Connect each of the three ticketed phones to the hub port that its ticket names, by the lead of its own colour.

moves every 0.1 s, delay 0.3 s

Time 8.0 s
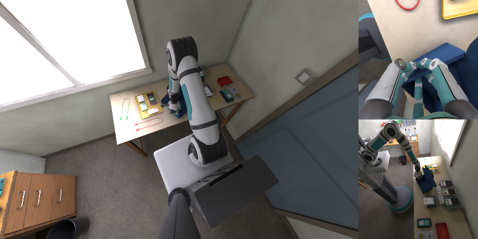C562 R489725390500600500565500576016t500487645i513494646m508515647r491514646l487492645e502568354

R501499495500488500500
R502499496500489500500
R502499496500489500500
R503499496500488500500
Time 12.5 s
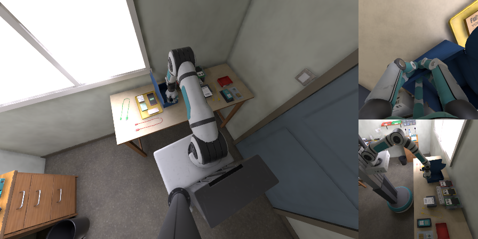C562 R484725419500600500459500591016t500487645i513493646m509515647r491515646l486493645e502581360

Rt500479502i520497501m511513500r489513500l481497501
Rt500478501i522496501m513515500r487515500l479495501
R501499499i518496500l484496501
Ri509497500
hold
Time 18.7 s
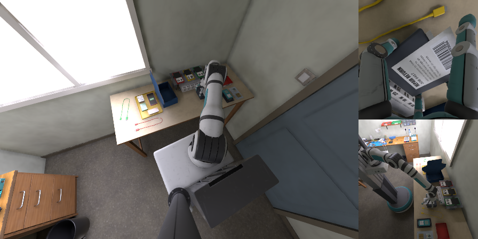C562 R560728451500600500407500464128t500426648i605466636m541558647r459558647l393465634e544606369

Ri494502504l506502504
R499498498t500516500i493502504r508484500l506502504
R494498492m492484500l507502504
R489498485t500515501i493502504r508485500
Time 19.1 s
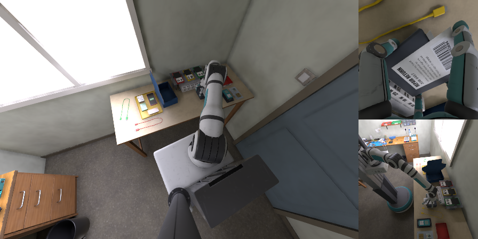C562 R560728450500600500407500464127t500427647i599468640m541558647r459558647l400468639e544606369

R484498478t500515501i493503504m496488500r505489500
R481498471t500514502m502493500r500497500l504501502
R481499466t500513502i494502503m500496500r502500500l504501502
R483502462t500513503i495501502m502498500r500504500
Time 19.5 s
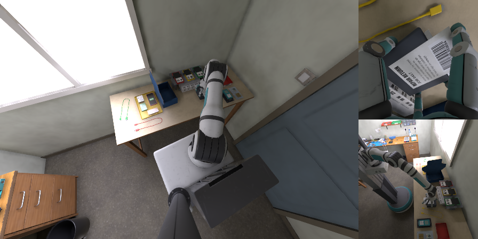C562 R557728447500600500407500464123t500421646i596468641m536554647r462551647l406470643e543603367

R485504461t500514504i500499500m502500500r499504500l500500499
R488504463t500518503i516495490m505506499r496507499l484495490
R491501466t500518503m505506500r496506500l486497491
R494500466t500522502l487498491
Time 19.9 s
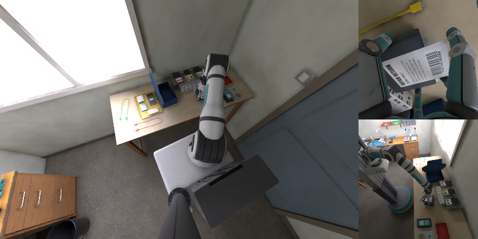C562 R552727435500600501407500464124t500415644i590471645m536551647r463551647l407468643e540589366

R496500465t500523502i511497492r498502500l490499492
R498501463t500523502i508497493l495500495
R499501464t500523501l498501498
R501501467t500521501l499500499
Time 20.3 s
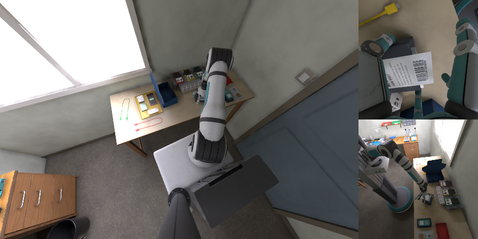C562 R552727423500600501407500464130t500421645i607465634m541556647r459556647l382461624e541582363

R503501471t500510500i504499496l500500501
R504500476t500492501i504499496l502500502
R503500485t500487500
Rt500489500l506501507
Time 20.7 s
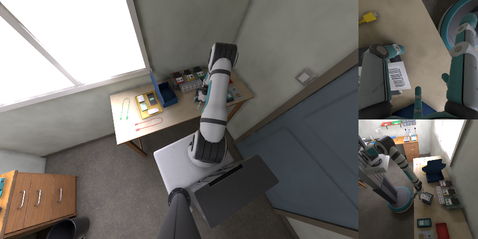C562 R553727410500600501407500464115t500443647i609465633m541556647r459557647l380462621e543576361

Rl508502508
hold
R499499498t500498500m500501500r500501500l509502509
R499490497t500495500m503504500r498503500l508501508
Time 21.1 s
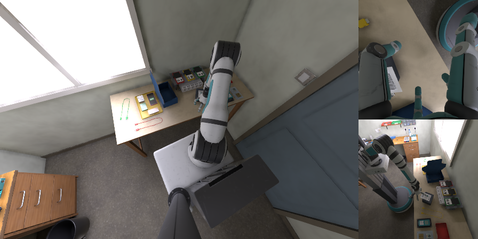C562 R554727407500600501407501464124t500431647i609465632m541556647r459557647l381462623e544574360

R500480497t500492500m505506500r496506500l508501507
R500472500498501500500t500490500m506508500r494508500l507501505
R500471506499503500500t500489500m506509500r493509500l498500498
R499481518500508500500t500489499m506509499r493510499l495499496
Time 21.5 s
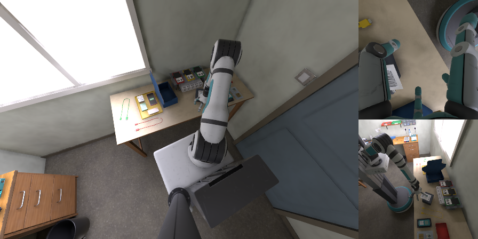C562 R554723407500600501407500464132t500426647i609465632m543560647r457559647l390464632e543571358

R499492531500513500500t500491499m505508499r494508499
R499498537500515500500t500495500
R500499538500516500500r499502500
R500500538500516500500
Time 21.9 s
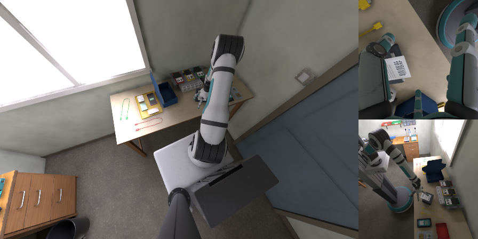C562 R553715412500600500404500472156t500414647i609465632m550569647r449570647l388463630e542567356

R499500537500516500500
R499500535501515500500
R499500531501514500500
R499499519
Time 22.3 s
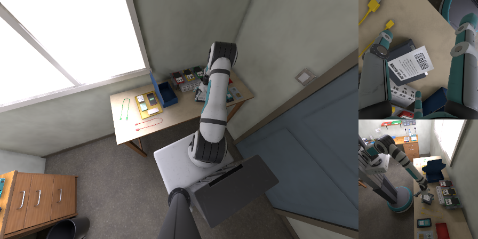C562 R553715431500600499400500499158t500410647i609465632m553573646r447573646l387463629e541579362

R500499506501503500500
hold
hold
hold
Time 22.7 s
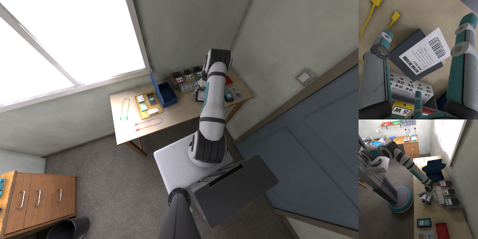C562 R553716440500600500401500511158t500410647i609465632m553573646r447573646l387463629e541585364

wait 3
R499498498
hold
R499499499
hold
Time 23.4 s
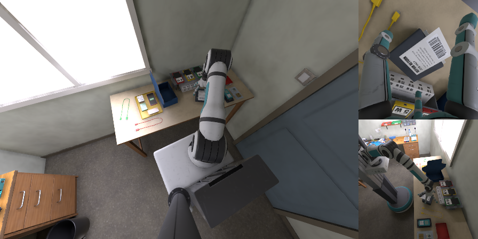C562 R553715440500600500401500512158t500410647i609465632m553573646r447573646l387463629e541585364

hold
Ri502499498
Ri499500501l504501503
Ri491503507l512504510
Ri482506511l521507514
Ri479507512l522508514
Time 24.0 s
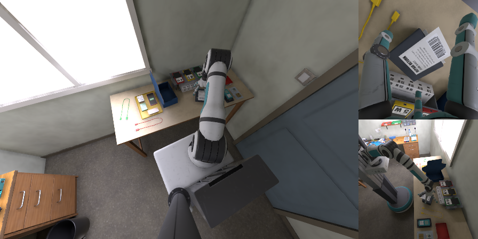C562 R553716440500600500401500512158t500410647i609465633m553573646r447573646l387463629e541585364

Rl517506509
hold
hold
hold
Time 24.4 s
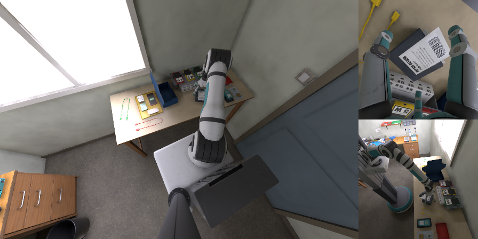C562 R553715440500600500401500512158t500410647i589471645m553573646r447573646l411471645e541585364

R500498501500499500500t500502500i497501500m499497500r501498500l502500500
R500498503500498500500t500505500i494502500m497495500r503495500l505502500
R499499504500498500500t500508500i492503500m495492500r505493500l508502500
R499499503500498500500t500510500i491503500m494492500r506492500l510503500
R500499504500498500500t500509500i490503500m494491500r506492500l510503500
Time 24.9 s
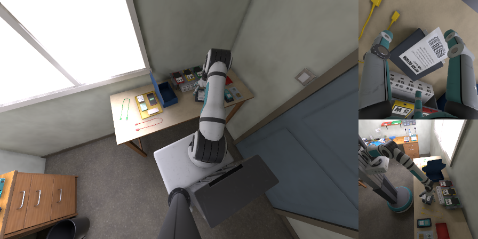C562 R553715441500600500401500511158t500411647i584473647m552571646r448572647l415473647e541585365

R500499504500498500500t500508500i490503500m494491500r506491500l510503500
R499499503500498500500t500506500i490503500m493491500r507491500l510503500
R499499503500498500500t500506500i489503500m493491500r507491500l511504500
R500499504500498500500t500506500i489504500m493491500r507491500l511504500
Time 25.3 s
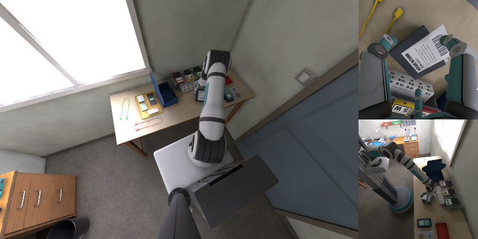C562 R553715442500600500400500508140t500422647i574476647m545562646r454563647l426476647e541587365

R500499504t500507499i489504500m493491500r507491500l510504500
R499499504501498500500t500508499i489504500m493490500r507490500l510503500
R499499504t500508500i489503500m493490500r507490500l511503500
R500498504500498500500t500509500i489503500m493490500r507490500l511503500
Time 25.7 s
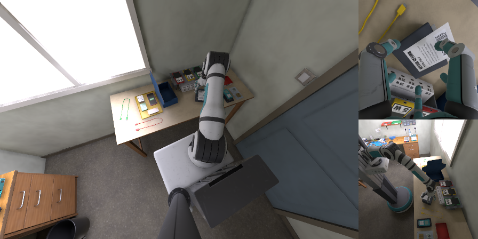C562 R553715445500600500400500505114t500431647i560480647m537550646r463551647l440481647e540589366

R500499503500498500500t500509500i489504500m493490500r507490500l511504500
R499499504500498500500t500509500i488504500m493490500r507490500l511504500
R499498504500498500500t500510500i488504500m493491500r507490500l512504500
R500499503t500510500i488504500m493491500r507490500l512504500
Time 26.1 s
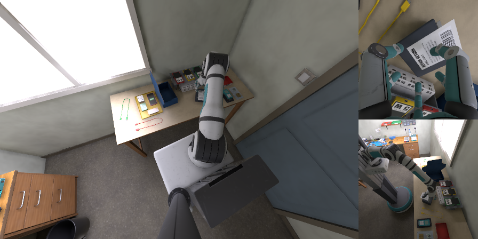C562 R553715447500600500400500503091t500440647i549484647m529540646r470541647l450484647e540591366

R500499503500498500500t500511500i489504500m493491500r507490500l512504500
R499499504t500511500i489504500m493490500r507490500l511504500
R499499504501498500500t500511500i489504500m493490500r507490500l511504500
R500499504501498500500t500511500i488504500m493490500r507490500l511504500
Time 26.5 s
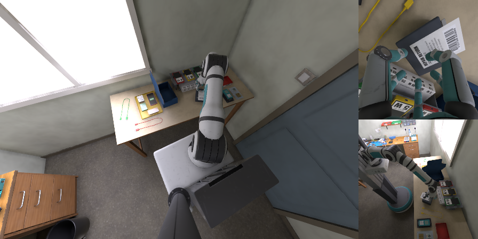C562 R553715449500600500400500500065t500452647i536488647m521530647r478530647l464488647e540593367

R500499504500498500500t500511500i488504499m493490500r507490499l512504499
R499499504500498500500t500512500i494502499m497495499r504495499l507502499
R499499503500498500500t500512500i494502499m497495499r503496499l507502499
R500498504t500511500r502498500
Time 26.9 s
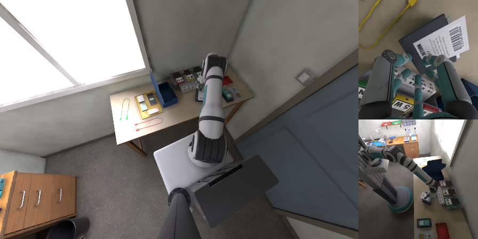C562 R552715451500600500400500497034t500467647i521493647m512517647r487517647l478493647e540596368

R500498504500498500500t500505499i498500499m499499499r501499499l502500499
R499499503t500509495i485505492m490487492r510487492l516505492
R499499503500498500500t500501500i499500500m499500500r500499500l501500500
R500498504501498500500t500502502
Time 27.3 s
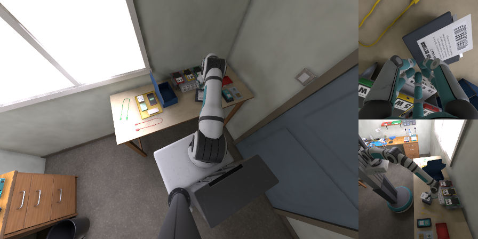C562 R552715453500600500400500494017t500481647i515496646m509512646r491512647l486496647e540598368

R500498504501498500500t500501502m502503502r498503502
R499499503500498500500t500506497i491504495m494492495r506492495l508504495
R499499503t500501500i501500501m501501501r500501501l499500501
R499499504500498500500r499501501
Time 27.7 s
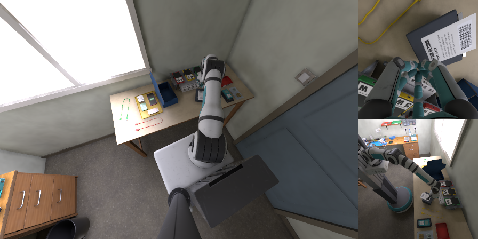C562 R552715456500600500400500491012t500484647i512496646m507511646r492511646l488495646e540600368

R500499504t500499501
R500499503500498500500
R500499504l499500500
R499498504501498500500
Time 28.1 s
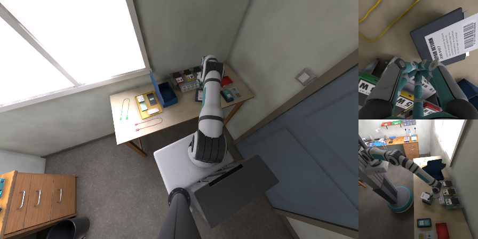C562 R552715458500600500401500488012t500486647i512496646m508511646r492511647l488496646e540604369

R499499503500498500500
R500498503500498500500
R500499504500498500500
R500499504
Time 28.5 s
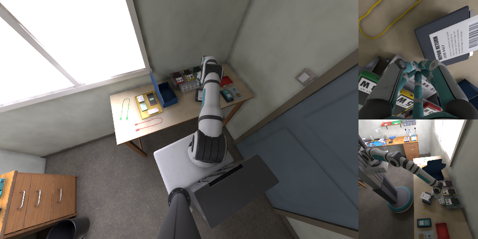C562 R552716459500600500401500486012t500486646i513496647m508512647r492511647l487496647e540606369

R499501503500498500500
R499501503
R499504503501498500500
R500507502
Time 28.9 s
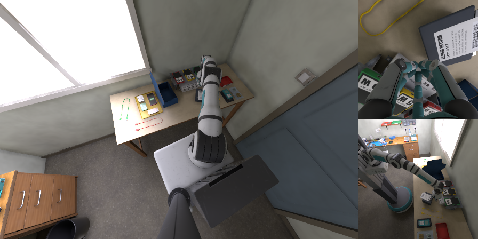C562 R552716462500600500401500483012t500486646i513496647m508512647r492511647l487495647e539612370

R500511500
R500512499
R500511498
R500506498
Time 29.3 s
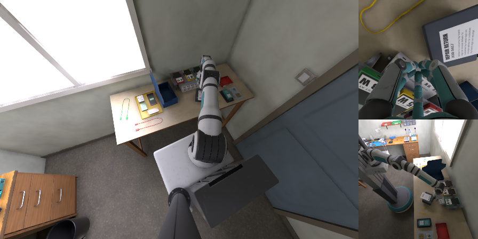C562 R552718464500600500402500481012t500486646i513496647m508512647r492511647l487495647e539618370

hold
hold
R499504499
R499509499
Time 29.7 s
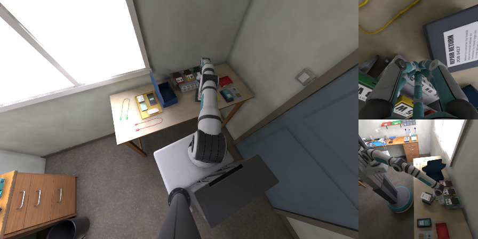C562 R552723464500600500402500481012t500486646i513496647m508512647r492511647l487495647e539622369

R499508498
hold
hold
hold
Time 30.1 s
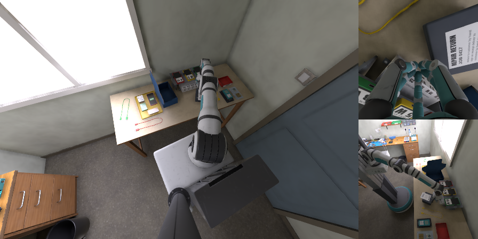C562 R552725464500600500402500481012t500486646i513496647m508512647r492511647l487495647e539627369

hold
R500499498
hold
R500499497
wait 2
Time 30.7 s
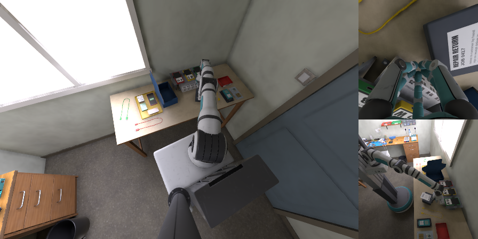C562 R552726464500600500402500481012t500486646i513496647m508512647r492511647l487495647e539627369

hold
R499498492500498500500
R498498486500497500500
R498497484500496500500
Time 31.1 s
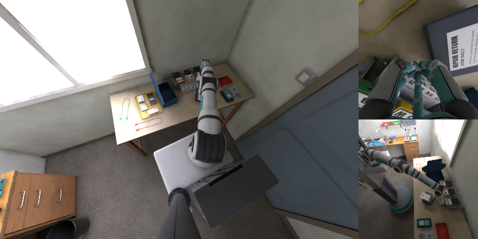C562 R552726464500600500402500481012t500486646i513496647m508512647r492511647l487495647e539626369

R498500480499496500500
R498500478499496500500i505501501m506501502
R498502476499496500500m508503503
R498504476499496500500i508502503m509504504
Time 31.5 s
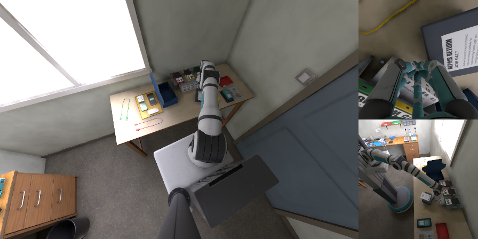C562 R551725460500600501403500476010t500486647i509494645m503510645r490511647l487495647e539615369

R498505475498496500500i511502504m512506505
R498506473498496500500i513503505m514507506r503500499
R497508472498496500500i516503507m516509508
R497508471497496500500i519502508m518511509
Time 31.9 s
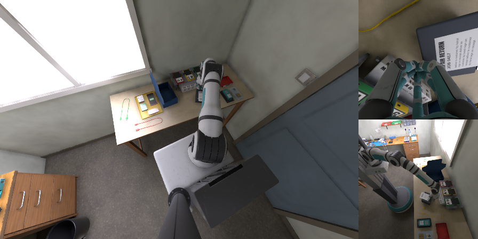C562 R551723454500600502405501470010t500484647i505494642m499507642r488512648l487495647e539603368

R498509471497496500500i522502510m520513511
R499509475i526502511m525513511
Ri529501512m528514512
Ri531501513m530515513
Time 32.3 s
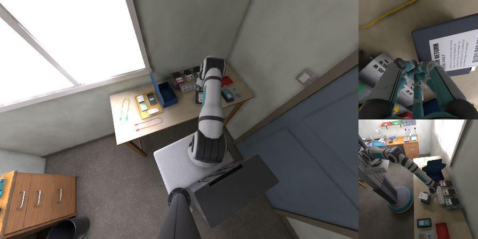C562 R550723448500600503407501464013t500483648i501495640m496506640r488514648l487495647e539596367

Ri534501513m531516513
Ri536502513m533517513
R502511489i538502512m532520513
R501513496i539502511m533520512
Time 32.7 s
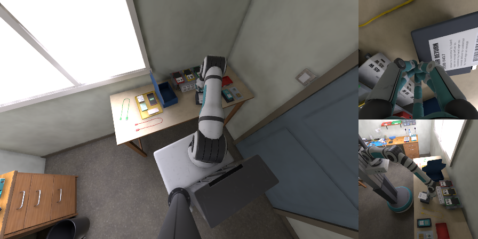C562 R550723447500600503407501464012t500483648i503495642m499507642r489515649l487495647e539595367

R501515503i538501510m533519510
R501517507i534498509
R501520509i529499507
R501522509499501500500i522497505m519511504
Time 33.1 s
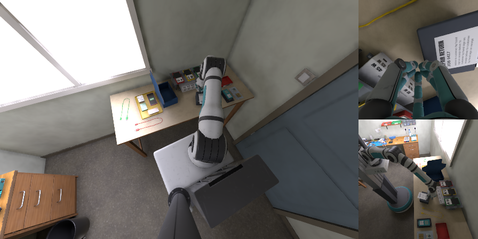C562 R550722451500600502407500464015t500486647i518500647m512512648r491512647l487495647e539599369

R502522509i514497503m511509503
R503523508501502500500i504496501m504505501
R504525507502503500500i496496499m496501500
R504516508503503500500i486496497m493496499
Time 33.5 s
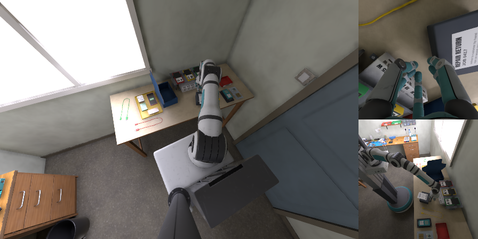C562 R550725457500600498406499465028t500486646i538501653m530520653r491512647l487495647e539612370

R503512506502502500500i479497494m483490495
R502512502i480499495m482490494
R501510499i486500496m486492495
hold
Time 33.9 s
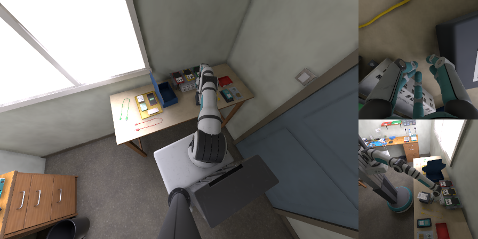C562 R551733460500600499405499468025t500486646i531496652m526521653r491512647l487495647e539624369

hold
hold
Rm499500499
R499499497500499500500
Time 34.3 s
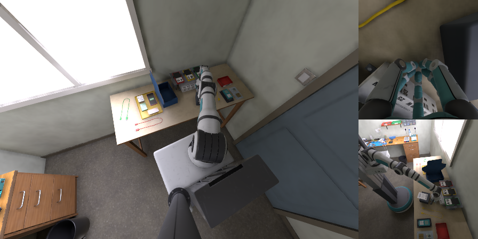C562 R552737460500600500405500469013t500486646i514495647m509511647r491512647l487495647e539633368

R496499492500496500500
R494499488500494500500
R493498487500493500500
R494499487500493500500
R494498487501493500500
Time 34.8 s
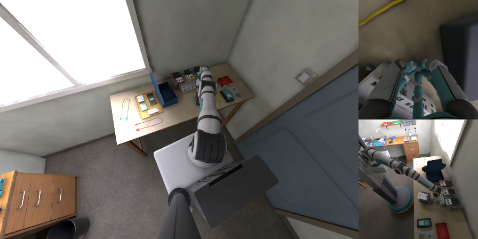C562 R551737458500600500406500465012t500486646i514495647m508511646r491512647l487495647e539625369

R493499485500493500500
R493499483500492500500m505502502
R494499483500492500500m506502502
R495499483501492500500m507502502
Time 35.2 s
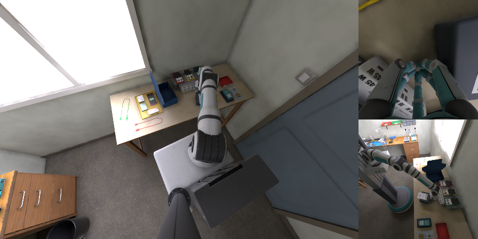C562 R548737454500600500410500456011t500486646i513495647m504510645r491512647l487495647e538616369

R495499483501492501500m508501502
R496500483500492501500
R497500485500493501500m508501503
Ri502501500m509501502
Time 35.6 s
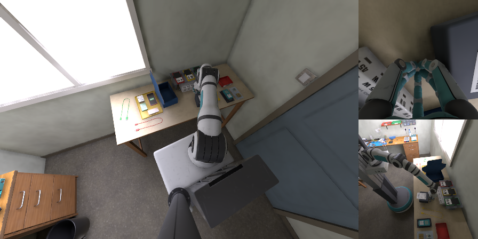C562 R545737449501600500415500448011t500486646i513495647m504511646r490512647l487495647e537609369

R501500493501498501500m509501502
R502500495i503502500
hold
hold
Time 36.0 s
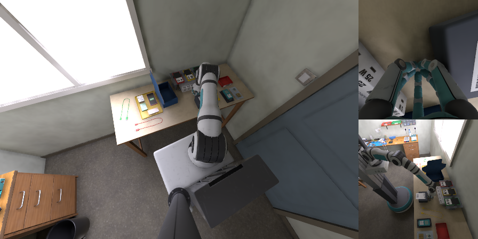C562 R544737446501600499419500442012t500486646i512495646m507512647r491512647l487495647e536607369

R501499492501496501500
R500499486501493501500i504501501
R499499482500491501500m506500500
R499500480500490500500
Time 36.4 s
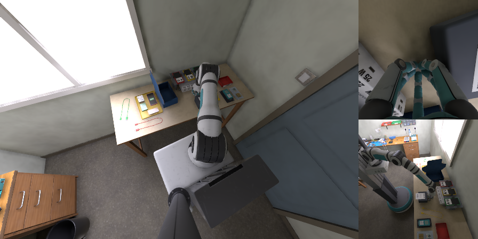C562 R543737446501600500419500441013t500486646i512496646m509512647r491512647l487495647e536606369

R499501479500490500500
R500501478500489501500i504501501
R500502478501489501500m509502502
R501502478501489501500
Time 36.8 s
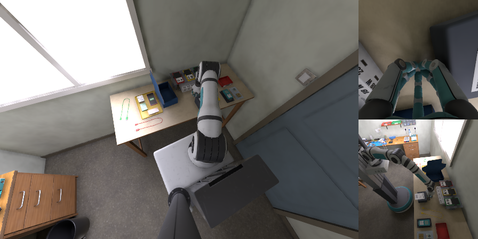C562 R542736441501600500427500432011t500486646i512496646m507510646r491512647l487495647e535600368

R502502478501489502500i505500502
R503502478501489502500i506500502m510502503
R504502479501490502500
R504502480500490502500
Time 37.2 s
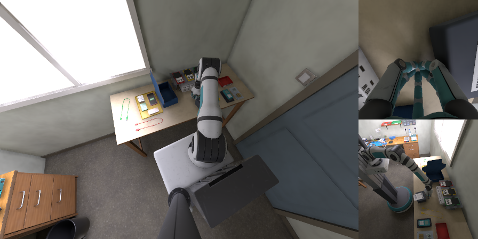C562 R541736435502600499438500422012t500486646i512496646m507511646r491512647l487495647e535595368

R505503484500493502500i507500502m510501502
hold
Rm509500501
R505501495i507501502m508500501
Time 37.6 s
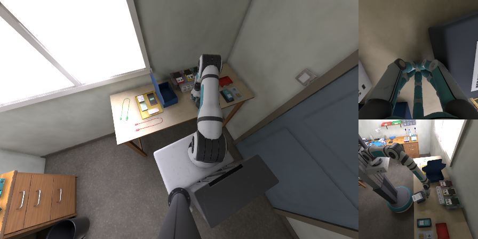C562 R540736428502600499449500414013t500486646i512496646m508512647r491512647l487495647e535592367

R503499497501499502500m505500501
R501497500m503500500
R496493505
R492485508m501499500
